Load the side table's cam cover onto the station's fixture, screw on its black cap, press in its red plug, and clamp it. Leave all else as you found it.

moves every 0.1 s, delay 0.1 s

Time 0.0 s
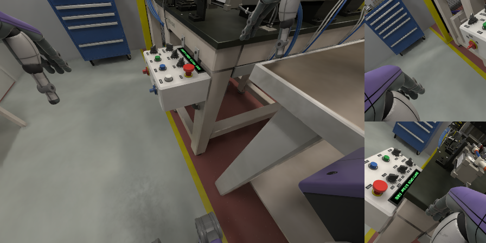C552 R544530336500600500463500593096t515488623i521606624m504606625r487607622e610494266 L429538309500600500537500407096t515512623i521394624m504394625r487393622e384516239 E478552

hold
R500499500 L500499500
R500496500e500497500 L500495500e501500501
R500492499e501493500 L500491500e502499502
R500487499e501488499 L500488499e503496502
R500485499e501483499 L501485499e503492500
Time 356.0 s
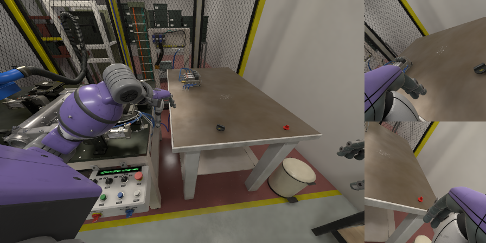C539 R601571292509598518542480588071t515504624i521590625m504590626r488590621e607569202 L479571350509598518458520412096t515512623i523397625m507394625r490460569e405569300 E526539

Lr500500498
Lr500500499
hold
B503500495
B508500486
B515500474
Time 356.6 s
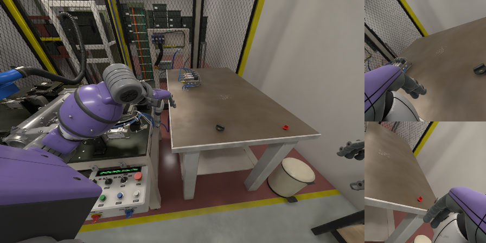C539 R601571292509598518542480588071t515504624i521590625m504590626r488590621e608569202 L479571350509598518458520412096t515512623i523397625m506394625r490460566e404570299 E526539

B522499461
B529499450
B534498442
B538498434
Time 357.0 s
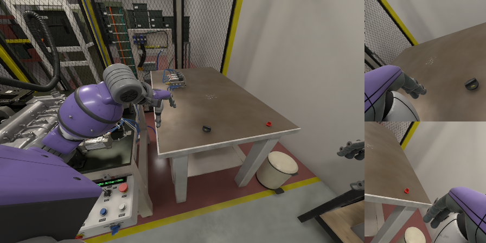C539 R601571292509598518542480588071t515504624i521590625m504590626r488590621e607569202 L479571350509598518457520412096t515512623i523397625m506394625r490460566e402570297 E526539

B542498426
B543498424
B545497420
B545496421
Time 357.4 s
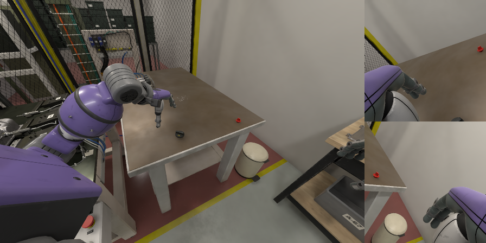C539 R601571292509598518542480588071t515504624i521590625m504590626r488590621e607569202 L479571350508598518458520412096t515512623i523397625m506394625r490460566e402569295 E526539

B545497421
B543497424
B540498429
B536498436
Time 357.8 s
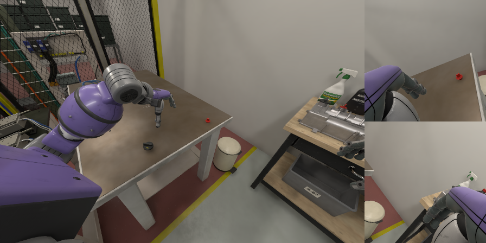C539 R601571292508598518542480588071t515504624i521590625m504590626r488590621e607569202 L479571350508598518458519412096t515512623i523397625m506394625r490460566e402569295 E526539

B531499447
B525499456
B519499467
B511500479
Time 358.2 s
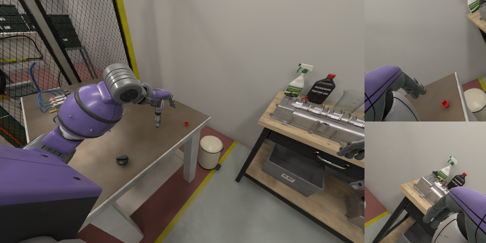C539 R601571292508598518542480588071t515504624i521590625m504590626r488590621e607569202 L479571350508598518458519412096t515512623i523397625m506394625r490460566e403569297 E526539

B505500491
hold
hold
hold
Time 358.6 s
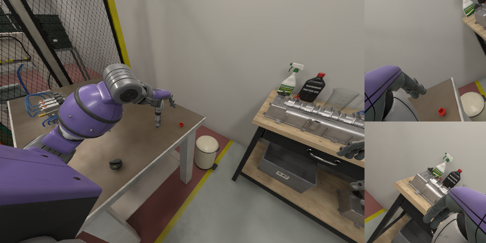C539 R601571292509598518542480588071t515504624i521590625m504590626r488590621e608569202 L479571350508598518458520412096t515512623i523397625m506394625r490460566e405569300 E526539

hold
hold
hold
L502508511499499500500t500493501i500502500m500503500
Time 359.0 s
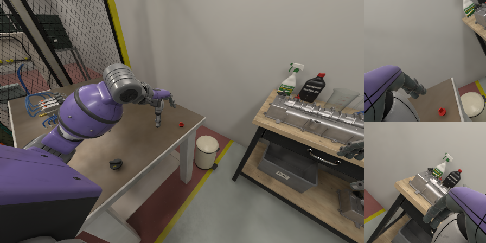C539 R601571292509598518542480588071t515504624i521590625m504590626r488590621e607569202 L479571350509598518458520412096t515512623i523397625m506394625r490460566e405569300 E526539

L504516524498498501500t500487501i500507500m500509500
L506523534497497501500t500485501i500510500m500512500
L507527539496496501500t500487500m500512500
L508530543496495502500t500487500i500508499m500512500
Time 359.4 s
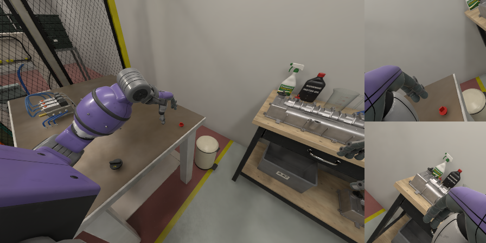C539 R601571292509598518542480588071t515504624i521590625m504590626r488590621e607569202 L481578361507599514460516410078t515498624i523407626m506404625r490460566e409572302 E526539

L509531545496495502500t500486500i500510500m500512500
L509531545496496502500t500486500i500511500m500512500
L508532546497496502500t500489500i500512500m500512500
L508532546497495501500t500492500i500512500m500512500
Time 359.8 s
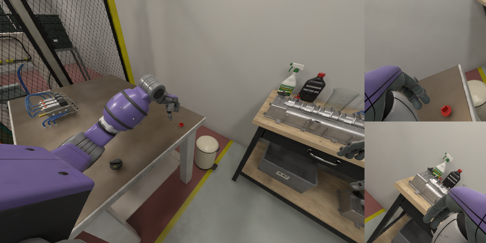C539 R601571292509598518542480588071t515504624i521590625m504590626r488590621e607569202 L484591379503600507466508406047t515481624i523419626m506419625r490460566e420575307 E526539

L508531545497495501500t500499500i500510500m500507500
L508528541497496501500t500498500m500505500
L507524535498496502500t500496499i500502499m500502499
L505518527499497501500t501483496i500507498m500508498r500500498
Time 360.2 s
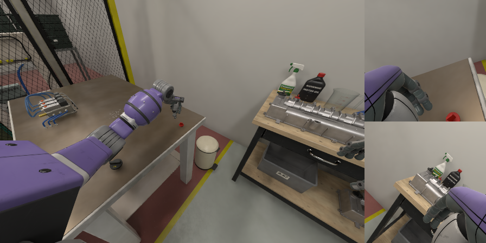C539 R601571292509598518542480588071t515504624i521590625m504590626r488590621e607569202 L488604397501600501471501404032t515477624i523430626m506429625r490460566e435574313 E526539

L503514521499498501500t500499500i500501500m500501500r501500500
L502507512t501492498i500506499m500505499r500500499
L501502504t499508502i500497501m500498501r500500501
Lm500498501
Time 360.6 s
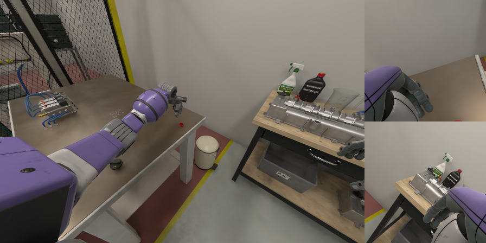C539 R601571292509598518542480588071t515504624i521590625m504590626r488590621e607569202 L489609404500600499474499404018t516468623i523435624m506434624r490460565e444570317 E526539

hold
hold
hold
hold
L500500501e507506497
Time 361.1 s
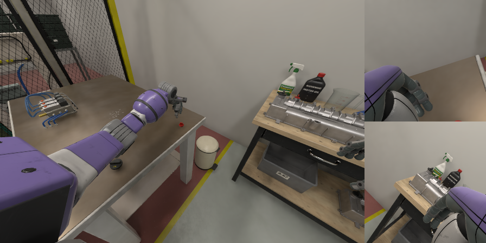C539 R601571292509598518542480588071t515504624i521590625m504590626r488590621e607569202 L489609404500600500474500403029t514475624i523431625m506431625r490460566e444570317 E526539

Le513510495
Le515511494
Le513508495
hold
